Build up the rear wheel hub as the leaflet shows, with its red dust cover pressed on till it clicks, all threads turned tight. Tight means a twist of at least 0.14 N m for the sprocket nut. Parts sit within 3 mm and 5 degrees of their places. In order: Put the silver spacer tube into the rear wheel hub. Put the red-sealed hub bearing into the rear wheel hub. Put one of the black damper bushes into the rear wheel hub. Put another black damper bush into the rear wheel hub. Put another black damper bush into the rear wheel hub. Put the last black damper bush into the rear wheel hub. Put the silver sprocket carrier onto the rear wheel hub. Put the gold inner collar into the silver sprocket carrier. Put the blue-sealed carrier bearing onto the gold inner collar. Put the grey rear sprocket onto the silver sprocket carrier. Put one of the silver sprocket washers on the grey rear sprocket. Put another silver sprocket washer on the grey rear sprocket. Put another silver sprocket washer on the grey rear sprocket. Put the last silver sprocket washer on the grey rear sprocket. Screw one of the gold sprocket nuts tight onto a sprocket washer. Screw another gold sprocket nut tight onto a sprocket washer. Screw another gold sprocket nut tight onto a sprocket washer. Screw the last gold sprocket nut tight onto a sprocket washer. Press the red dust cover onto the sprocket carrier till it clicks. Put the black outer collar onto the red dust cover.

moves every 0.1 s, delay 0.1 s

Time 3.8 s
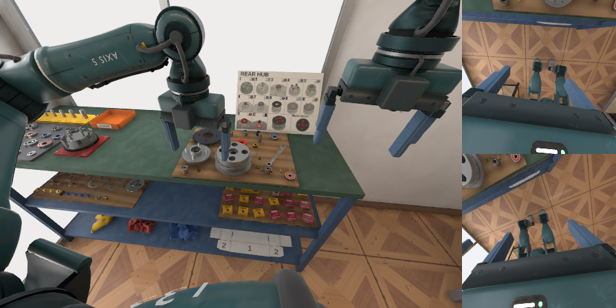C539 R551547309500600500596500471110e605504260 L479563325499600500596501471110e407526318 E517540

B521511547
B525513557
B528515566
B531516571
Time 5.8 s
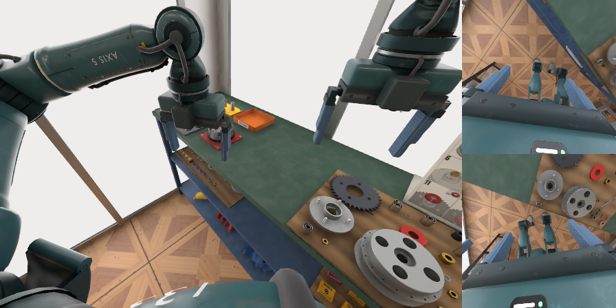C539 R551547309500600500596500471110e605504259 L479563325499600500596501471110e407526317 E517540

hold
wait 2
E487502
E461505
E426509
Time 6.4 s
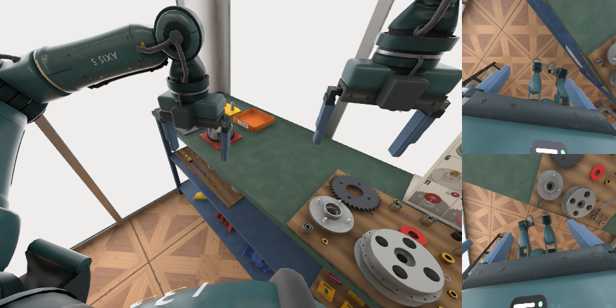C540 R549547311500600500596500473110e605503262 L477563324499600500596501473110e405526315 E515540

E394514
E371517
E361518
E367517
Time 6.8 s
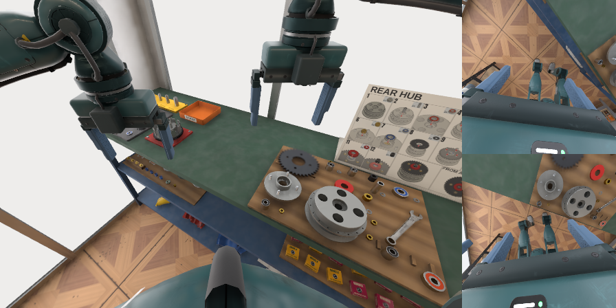C543 R510545326500600500599500516110e581502305 L439562308499600500599501516110e377525269 E490543

E389514
E423510
hold
hold
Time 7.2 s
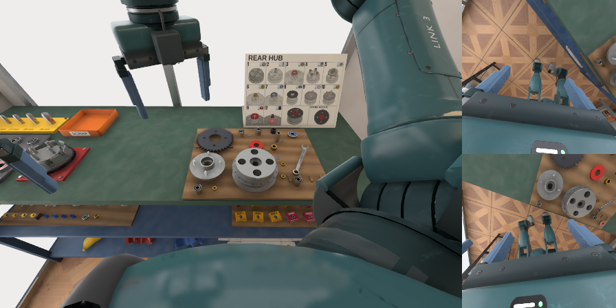C546 R466544322500600500582500558110e539501334 L410561275500600500581501558110e372524213 E464546

hold
hold
hold
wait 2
R507503508500501500460
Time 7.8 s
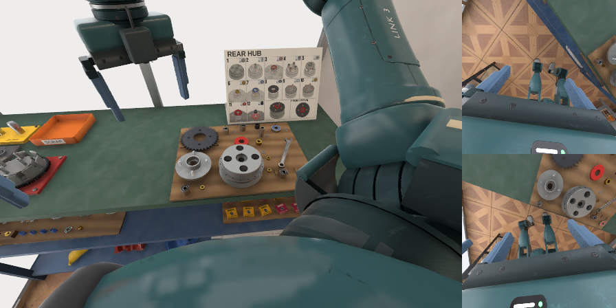C547 R463544321500600500579500561110e535501336 L408561271500600500579501561110e373524209 E462547

R515507517500502500460
R525515526500503500460
R530521532500503500460
R532525535500504500460e536520506
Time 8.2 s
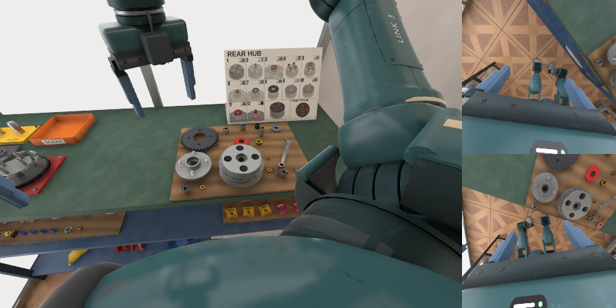C546 R470548329500600500581500558084e546507339 L408561271500600500579501561110e373524209 E462547

R532526535500504500460e535518503
R532527535500504499460
R532527534500504500467
R531526534501504500500
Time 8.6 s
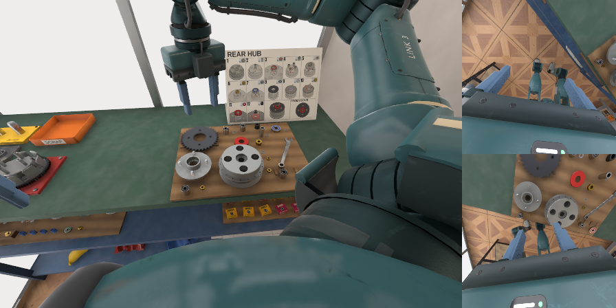C546 R484560344500600500584500553048e560516340 L408561271500600500579501561110e373524209 E462547

R531527534501504500500
R531527534500504500500
R532528534500504500500
R531527534500504500500e519513494
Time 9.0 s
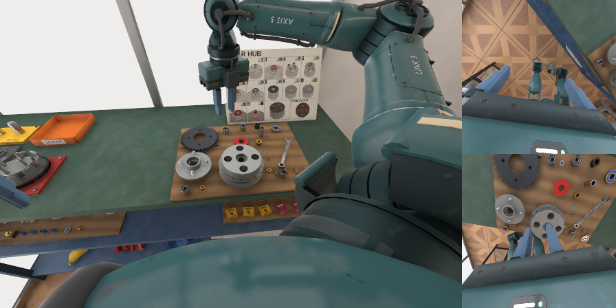C547 R497571358499600499588501548029e571524338 L408561271500600500579501561110e373524209 E462547

R531528534500504499500e517512494
R530528534501504500500e514512495
R530529533501504500500e511510496
R530529533500505500500e508509497
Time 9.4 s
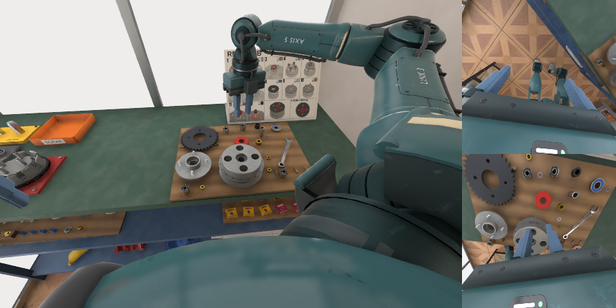C547 R511583372500600500590501543029e577529336 L408561271500600500579501561110e373524209 E462547

R530529533500505500500
R528529531501504500500
R525527527501503500500
R516522518
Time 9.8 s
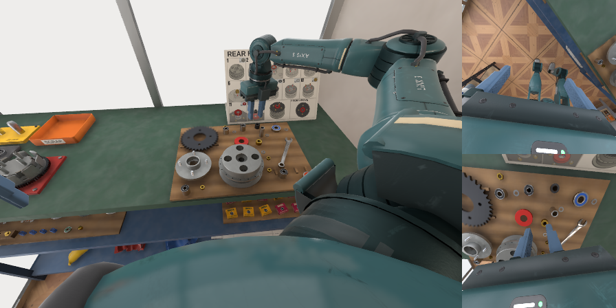C547 R523596385500600500593501537029e578533335 L408561271500600500579501561110e373524209 E462547

R508516509500501499500
R502508503
hold
hold
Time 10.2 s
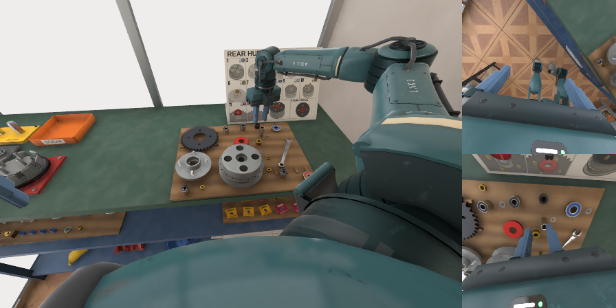C546 R527601389500600500593500536029e577534336 L408561271500600500579501561110e373524209 E462547

hold
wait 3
R502504499
R504509498
R508514497
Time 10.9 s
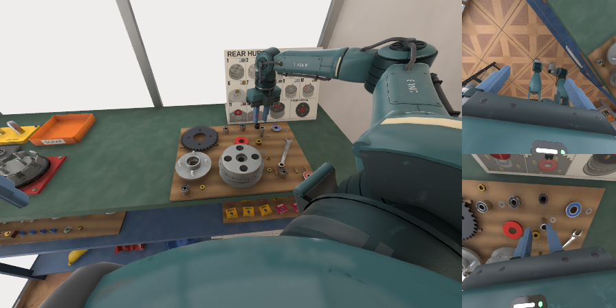C546 R527603389500600500593500536029e578535336 L408561271500600500579501561110e373524209 E462547

R510515496
R508515497
R503513499
R500508500
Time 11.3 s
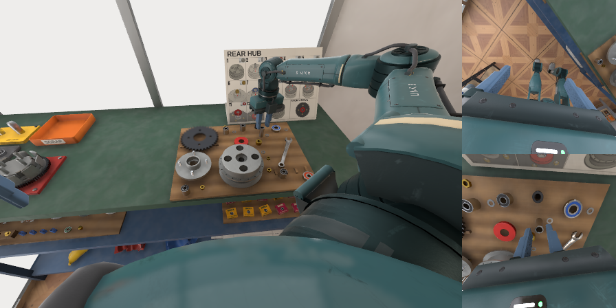C546 R530609388500600500593500536029e580536335 L408560271500600500579501561110e373524209 E462547

R499503500
hold
R500500500500500500472
hold
hold
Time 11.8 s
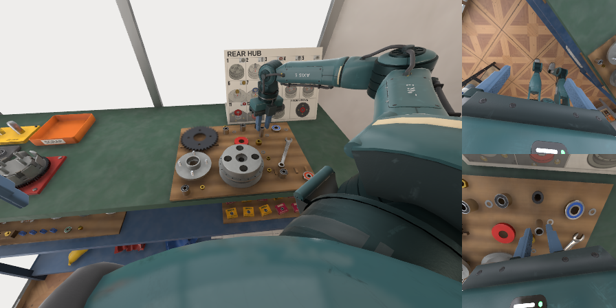C547 R530610388500600500593500536023e580537335 L408561271500600500579501561110e373524209 E462547

hold
hold
hold
R500491500
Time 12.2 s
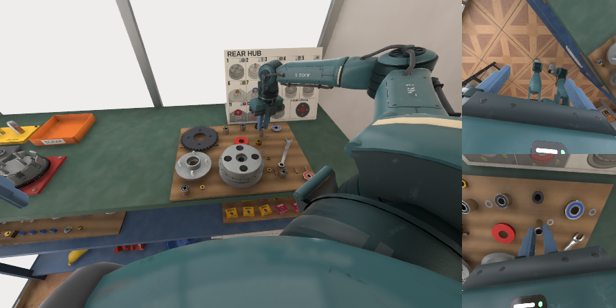C547 R530610388500600500593500536017e580537335 L408561271500600500579501561110e373524209 E462547

R499481498
R494471487
R488466475
R482467465
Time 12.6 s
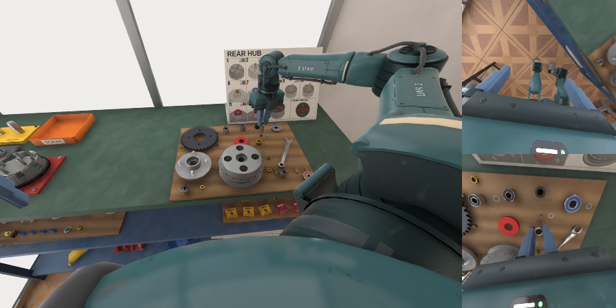C547 R527599382500600500593500536017e583535333 L408561271500600499579501561110e373524209 E462547

R479473458500501500500
R477478454
R477481452e502495498
R476486451e500493500
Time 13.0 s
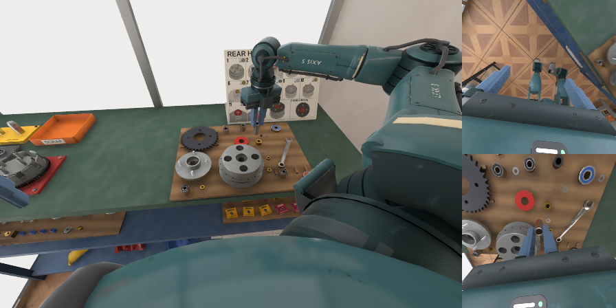C547 R518589364501600501594499535017e585533331 L408561271500600499579501561110e373524209 E462547

R475491451e495492503
R477499454
R480507459
R487513473499500501500
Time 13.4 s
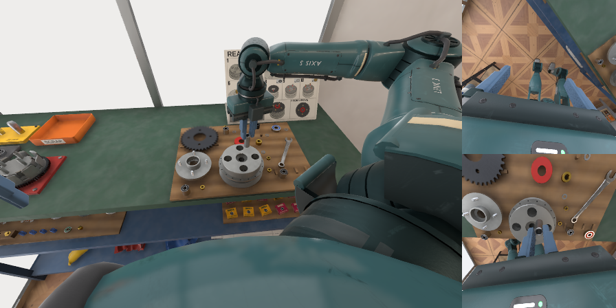C546 R508588345501600501594499535017e582531333 L408561271500600499579501561110e373524209 E462547

R495514489
R499510497
hold
hold
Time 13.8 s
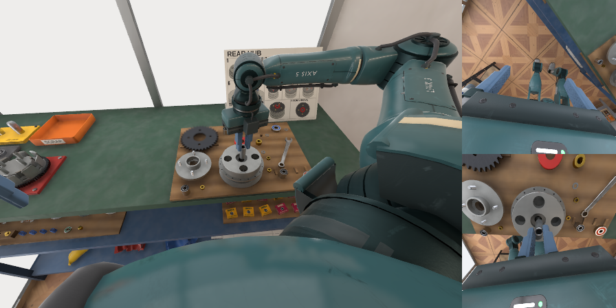C547 R507592342500600500594500535017e581532333 L408560271500600500579501561110e373524209 E462547

hold
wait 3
R498504501
R497508502
R498508502
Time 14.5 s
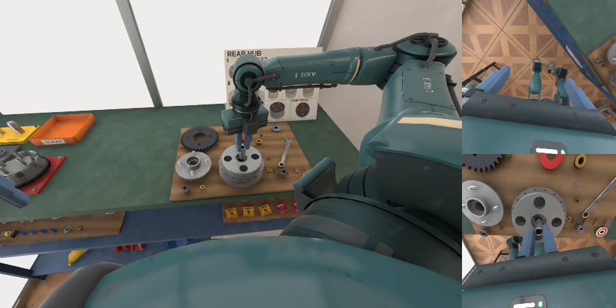C546 R506594342500600500594500535017e580532334 L408560271500600500579501561110e373524209 E462547

R500504501
hold
hold
R500500499
R501500499
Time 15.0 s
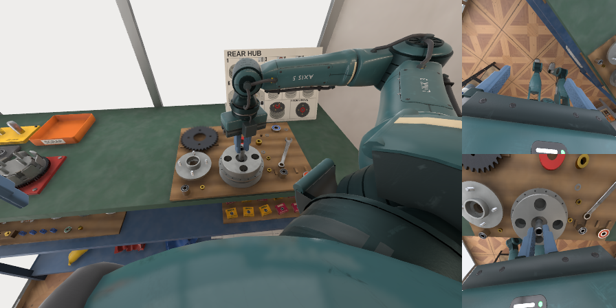C547 R506595343500600500594500535017e580532334 L408560271500600500579501561110e373524209 E462547

hold
hold
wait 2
R499500500
hold
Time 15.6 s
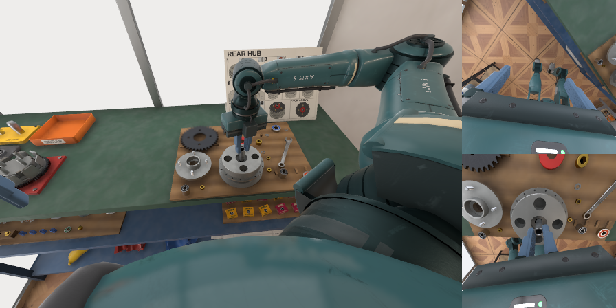C547 R506595342500600500594500535017e580532334 L408560271500600500579501561110e373524209 E462547

hold
hold
R500505500
R500510500
R500516500
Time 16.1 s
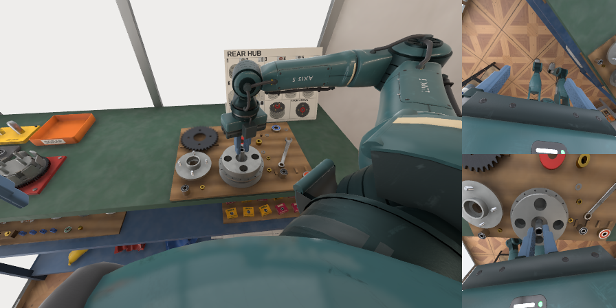C546 R506597342500600500594500535017e580533334 L408560271500600500579501561110e373524209 E462547

R500518500
R500514500
R500506500
R500502500
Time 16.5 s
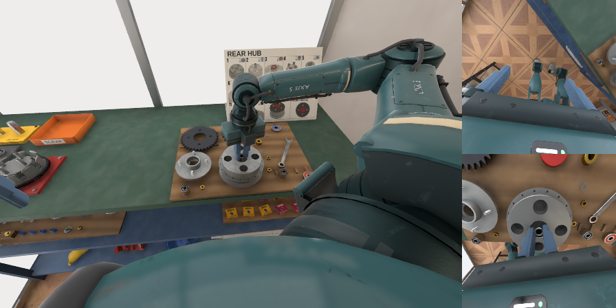C547 R506602342500600500594500535017e580534335 L408560271500600500579501561110e373524209 E462547

hold
hold
hold
R500500500500500500510
hold
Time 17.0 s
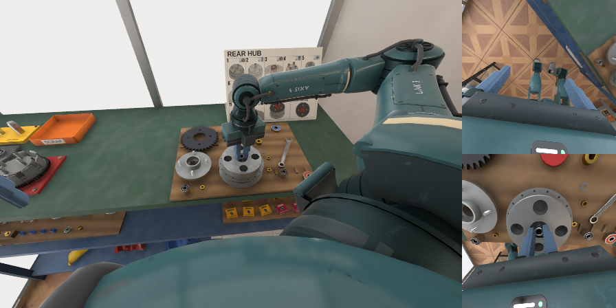C547 R506603342500600500594500535018e580534335 L408560271500600500579501561110e373524209 E462547

hold
hold
hold
hold
R503492499500500500520
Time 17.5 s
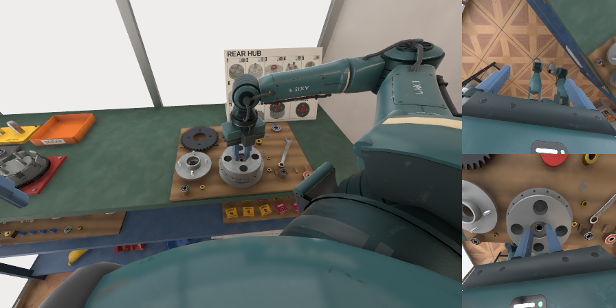C547 R506603342500600500594500535027e580534335 L408560271500600500579501561110e373524209 E462547

R510486498
R526486497
R542490495
R551495493
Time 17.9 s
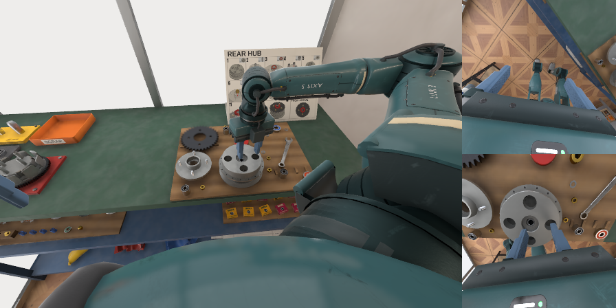C547 R516597341500600500594500535047e590537327 L408561271500600500579501561110e373524209 E462547

R553500492
R553504493
R552506493e533524447
R553509493e528524444
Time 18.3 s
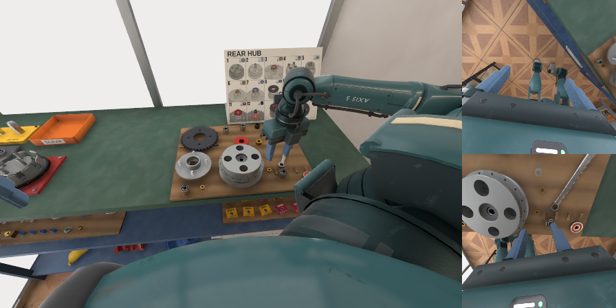C547 R539598338499600500594500535047e607546306 L408561271500600500579501561110e373524209 E462547

R551513493e521522444
R549518494
R542522495500499499500
R529523496
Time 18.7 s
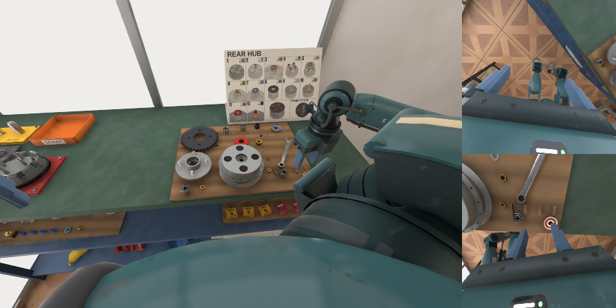C546 R559606335500600500593500536047e614553283 L408561271500600500579501561110e373524209 E462547

R513520498
R504512500
hold
hold
